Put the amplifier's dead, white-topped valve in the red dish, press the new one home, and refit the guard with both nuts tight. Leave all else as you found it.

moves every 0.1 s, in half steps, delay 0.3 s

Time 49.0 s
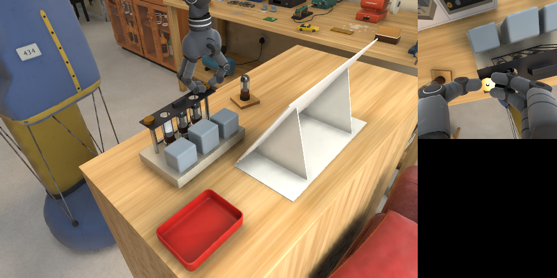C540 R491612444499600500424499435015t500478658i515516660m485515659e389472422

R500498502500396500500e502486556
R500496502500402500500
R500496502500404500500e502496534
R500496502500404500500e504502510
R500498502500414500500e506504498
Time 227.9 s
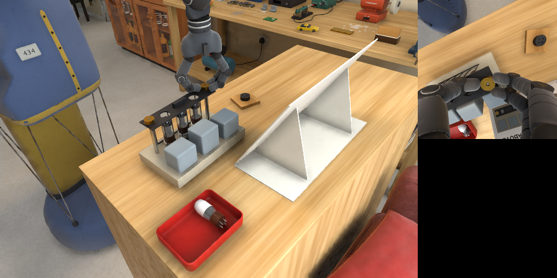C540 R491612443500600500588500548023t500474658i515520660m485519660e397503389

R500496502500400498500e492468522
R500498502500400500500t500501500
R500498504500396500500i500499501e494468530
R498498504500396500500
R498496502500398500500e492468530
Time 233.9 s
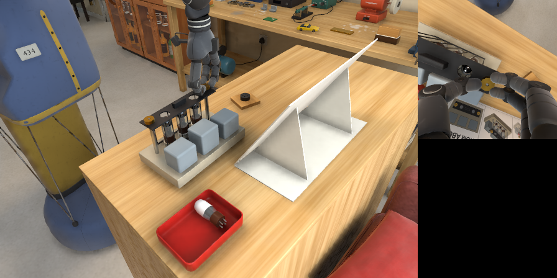C540 R491612444501600500554499584014t500478659i515515660m485515660e398508386

R500500504500594500500e504506500
R500498504500588500500e500492506
R500498502500562500500
R500498502500526500500
hold
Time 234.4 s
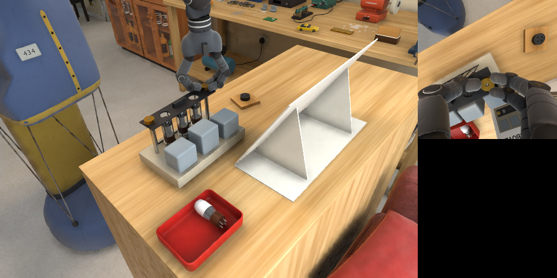C540 R491612444500600501600500510014t500478658i515514660m485515660e399512385

hold
R500498504498496500500t500505498i500496498m500496498e500490508
R500498504498490500500t500501500i500499500m500499500e496476514
R500498504500474500500t500499500i500501500m500501500
R498498502500456500500t500498500i500502500m500503500
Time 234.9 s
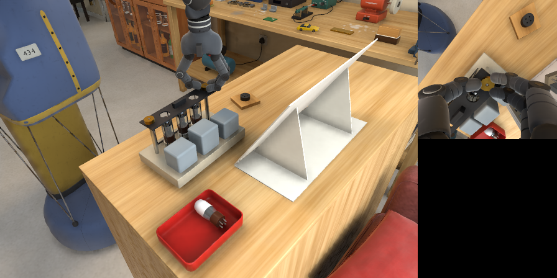C540 R491612444500600501600500491014t500478658i515514660m485515660e399511385

R500500502500434500500t500497500i500503500m500504500
R500498504500414500500t500495500i500507500m500507500e496478516
R498498504500404500500i500508500m500507500
R498496502500400500500i500506500e492470518
R498498502500402500500t500502500i500502500m500502500
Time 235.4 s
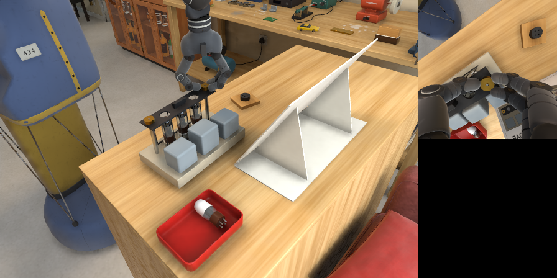C540 R491612444500600500595500531021t500474659i515518660m485518660e398505388

R500498502500402500500t500503500
R500498502500402500500t500503500e492470522
R500496502500398500500
R498496502500398498500e492466526
R498498502500398498500
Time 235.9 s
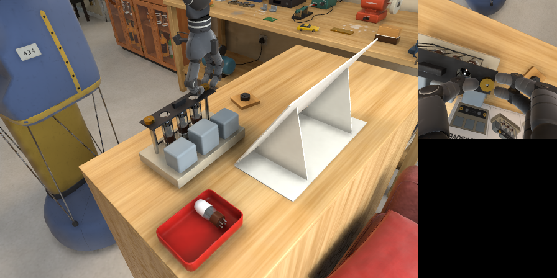C540 R491612444500600501532500595028t500473659i515524660m485524660e396496394

R500498502500398500500
R500498502500398500500e494470534
R500496504500398500500
R498494504500398500500
R500496502500398498500e492470536
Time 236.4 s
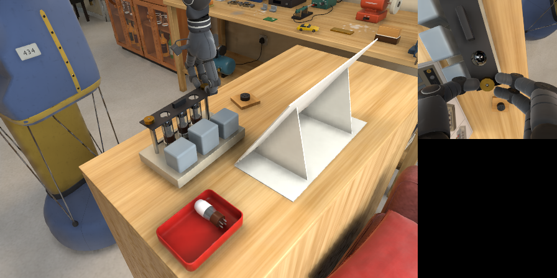C540 R491612444500600500440500580027t500474659i515524660m485524660e393487402

R500498502502396498500
R498498502500392500500e494470544
R498498502500392500500
R500496502500394500500e494474548
R500496500502394500500
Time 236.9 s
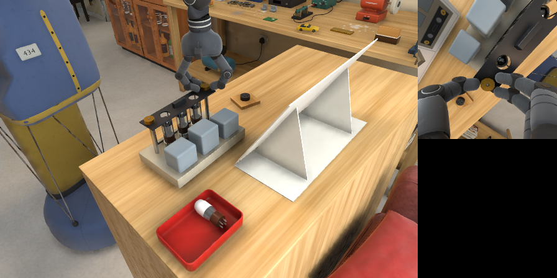C540 R491612444500600501400500494027t500474659i515524660m485524660e390477413

R500498502502392498500
R500498502500392498500e498478554
R498498504500392500500
R498496504500394500500
R500498502500394498500
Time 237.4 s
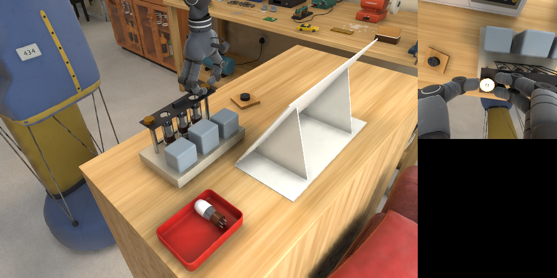C540 R491612444500600501453501412027t500474659i515524660m485524660e388470427

R500498502502398500500e502494530
R500496502502404500500e504502508
R498498500500436500500e504504496
R498498502500472500500
hold
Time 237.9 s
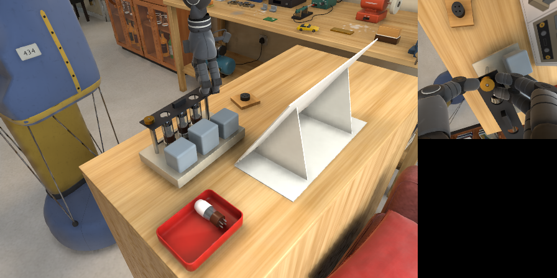C540 R491612444500600500548500413027t500474659i515524660m485524660e388466438

R500498502
Rt500501500i500498500m500498500
Rt500505500i500495500m500495500
Ri500495500e504508486
R498496502t500499500i500495500m500495500
Rt500498499i500495500m500495500
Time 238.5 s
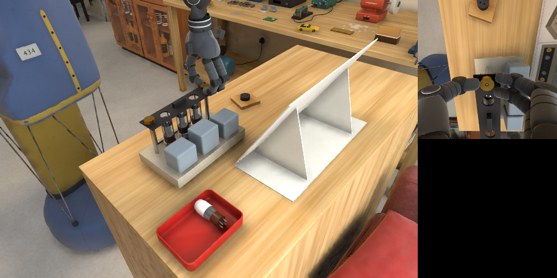C540 R491612444500600501565501424026t500475659i515523660m485523660e388466438

Ri500498500m500495500
Ri500500499m500495500
R500498504500512500500m500495500e506512472
R500498504500528500500t500504499i500497499m500499499e508522442
R498498502500558500500t500508497i500494498m500496497e510528432
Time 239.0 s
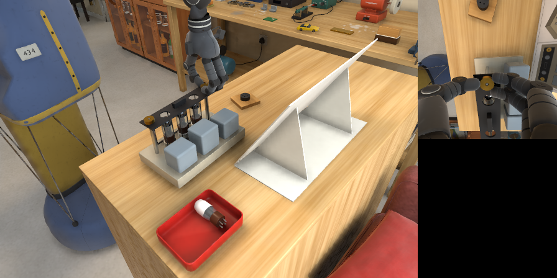C540 R491612444500600501565501424019t500474659i515517661m485516660e388467436

R498498502498588500500t500510496i500492497m500494496
R500498504498604500500m500493496
R500498504498608500500t500510496i500493497
R500498502500602500500m500492496
R500498502500592500500e512524470
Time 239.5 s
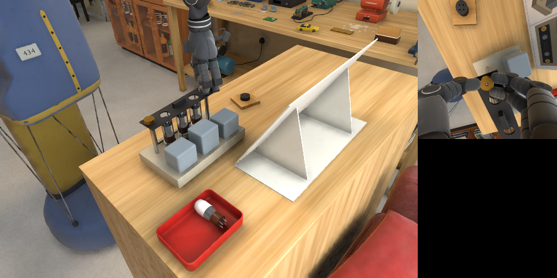C540 R491612444500600501518500402016t500477658i515515659m485515660e389472421

R500498502500588502500
R500498502498594502500
R500498502498602500500e514536464
R500498502500602500500
R500498502500602500500
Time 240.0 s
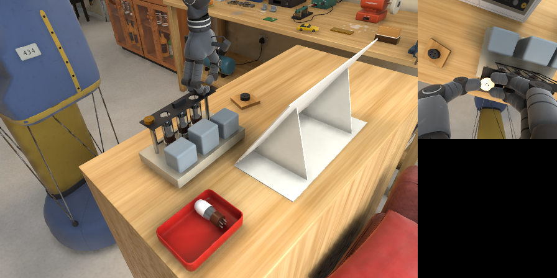C540 R491612444500600501433501426015t500477658i515515659m485515660e391479410

R500498502500604502500e518538468
R500498502500604502500
R500500502500606502500
R500500502498604500500e516540474
R500498502498602500500
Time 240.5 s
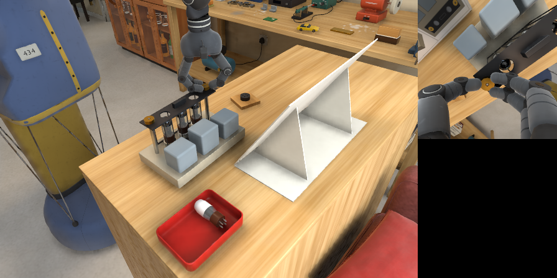C540 R491612444500600501401500514015t500478658i515515659m485515660e393489399

R500500502500600502500
R500500502500600502500e512538478
R500500502500598500500
R500498504500600500500
R500500502500600502500e512534484
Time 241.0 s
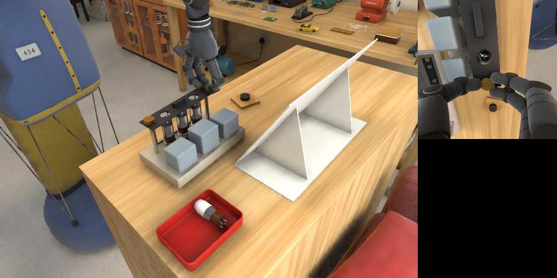C540 R491612444500600501456499590014t500478658i515515659m485515660e396499392

R500500502500600502500
R500498504500598500500
R500500504500600500500e512532488
R500500504500600500500
R500498504498598500500
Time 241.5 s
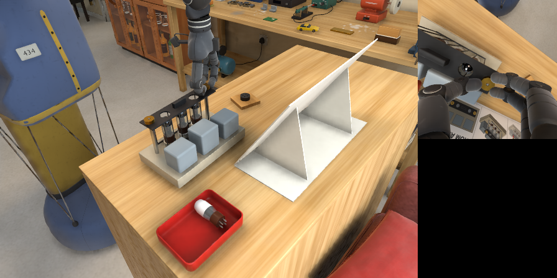C540 R491612444500600501546499589014t500478658i515515660m485515660e398508386

R500500502500596502500e510526494
R500500502500592500500e502498504
R500498504500576500500e500492506
R500498504500544500500
hold
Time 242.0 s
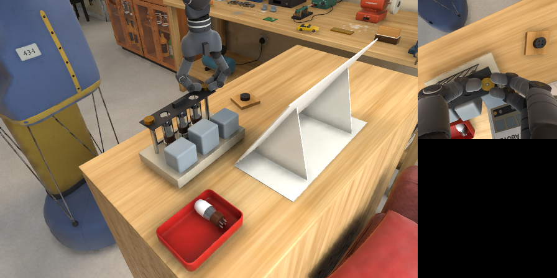C540 R491612444500600501599500516014t500478658i515515659m485515660e399512385

hold
R500498502500496500500t500507497m500494498e500492506
R500500502500490500500t500503499i500497499m500497499e496480512
R500500504500474500500t500499500i500501500m500501500e496480512
R500498502500456500500t500498500i500502500m500502500
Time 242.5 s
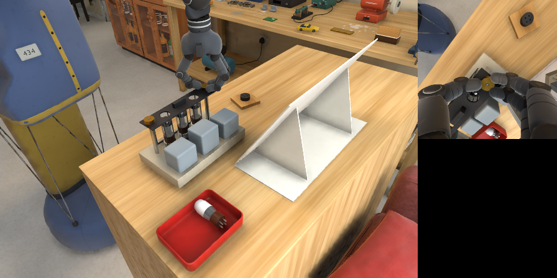C540 R491612444500600501599500489014t500478658i515515659m485515660e399511385

R500498502500432500500t500497500i500503500m500503500
R498500502500412500500t500497500i500504500m500504500
R498498504500402498500t500496500i500507500m500507500
R498496504500402498500m500507500e494472516
R500496504500402500500t500501500m500504500
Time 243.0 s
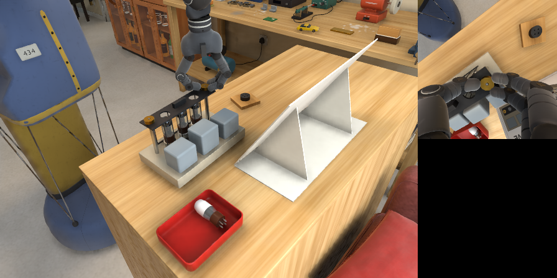C540 R491612443500600501595500531020t500475659i515518660m485517660e398505388

R500498502500402500500i500501500e494470524
R500498502500402500500t500503500
R498496502500400498500
R500496502500396498500e492468526
R498498502500398500500
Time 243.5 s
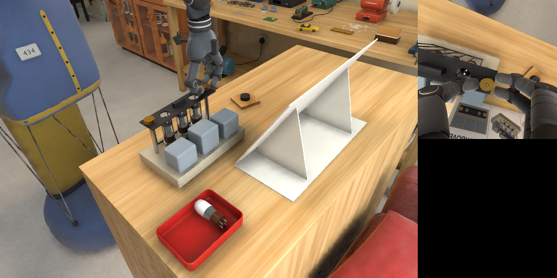C540 R491612444500600501533499594028t500474658i515524660m485524660e395496394

R500498504500398500500e494468534
R500498502500398500500
R500498502500398500500
R500496502500396498500e492468534
R498496502500396498500
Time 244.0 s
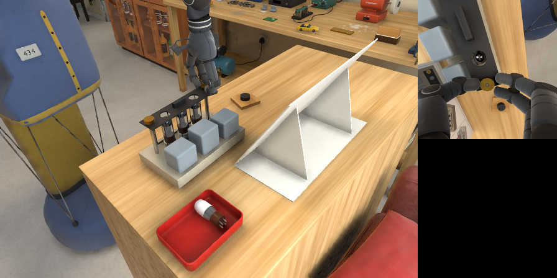C540 R491612444500600501440499580026t500475658i515524660m485524660e393487402

R498496504500394500500
R500498502500392500500e494470544
R500498502502394500500
R498496502502394498500
R498498502500392498500e494474550
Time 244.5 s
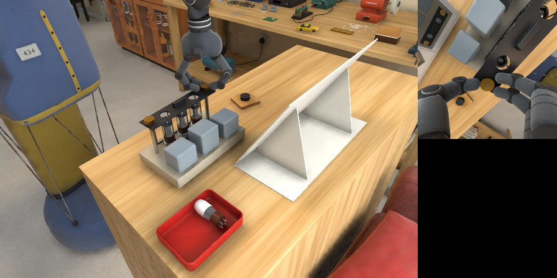C540 R491612444500600500400500494026t500475658i515524660m485524660e391477414

R500498502500392498500
R500496504500392500500
R498496502500392500500
R498498502500392500500e500484556
R500498502500394500500
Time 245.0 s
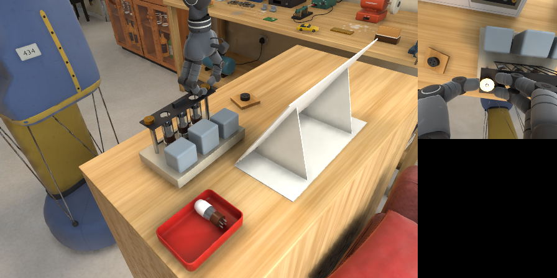C540 R491612444500600500453500412026t500475659i515524660m485524660e389470427

R500498502502400500500e502496528
R500496502502406500500e502502502
R498498500500434500500
R498498502500472498500e504504496
hold
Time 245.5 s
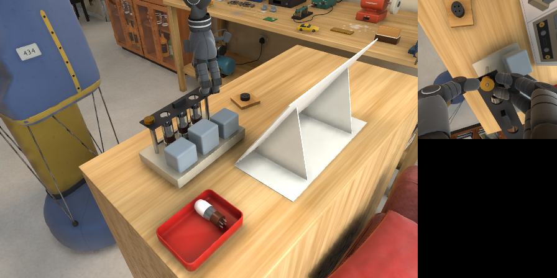C540 R491612444500600500548500412026t500475659i515524660m485524660e388466438

R500498502
hold
hold
Rt500499500i500495500m500495500
R500496502e506508488
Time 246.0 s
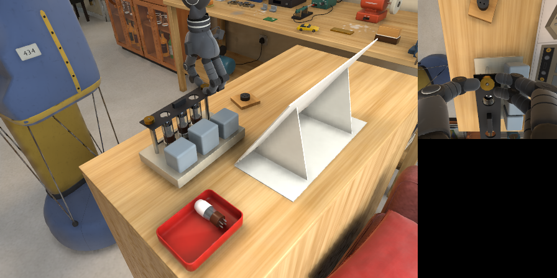C540 R491612444501600500565500424026t500475659i515524660m485524660e388466438

Rm500495500e506508484
Ri500495500m500495500
Rm500495500
Ri500495500m500495500
Ri500500501m500495500
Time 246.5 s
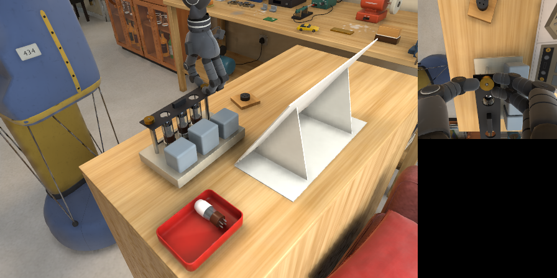C540 R491612444501600500565500424022t500474659i515519660m485518660e388467436

Rt500504499i500498499m500498499
Rt500509497i500495497m500495497
Rt500511495i500493496m500493495
R498498502500506500500t500508496i500495497m500494496e506508488
R500496502500520500500t500508497i500493498m500493497e508518460
R500496502500540502500e510528436
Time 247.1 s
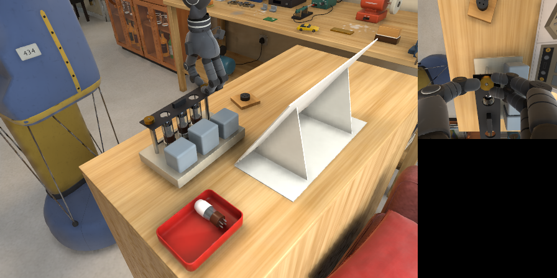C540 R491612444501600500565500424016t500477658i515515659m485514660e388467436

R498496502500572502500t500509496i500493497m500492496
R500496502498598500500t500510496m500491496
R500498502498610500500t500511495i500492496m500491495
R500498504500608500500
R500498502500598500500m500490495e512526464
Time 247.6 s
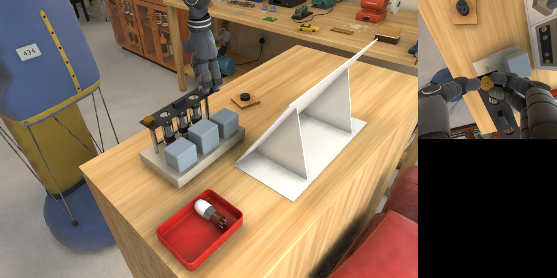C540 R491612444500600501519501402015t500477658i515514660m485514660e389472422

R500498502500588502500
R500498502498588502500
R500498502498598500500e514532466
R500498502500604500500
R500498502500604500500
